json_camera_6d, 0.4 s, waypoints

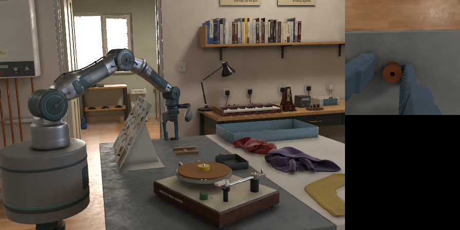R 15 126 1975, 9 98 16, 99 -7 -10, 39. Base. Camera 460, -3 -99 -16
{"arm": {"position": [0.015, 0.126, 1.975], "rotation": [0.088, -0.166, 0.982, 0.992, -0.074, -0.102], "gripper": 0.039}, "base": [0.000, 0.000, 0.000]}

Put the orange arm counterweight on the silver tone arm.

{"arm": {"position": [0.016, 0.126, 1.975], "rotation": [0.088, -0.164, 0.982, 0.992, -0.072, -0.101], "gripper": 0.019}, "base": [0.000, 0.000, 0.000]}
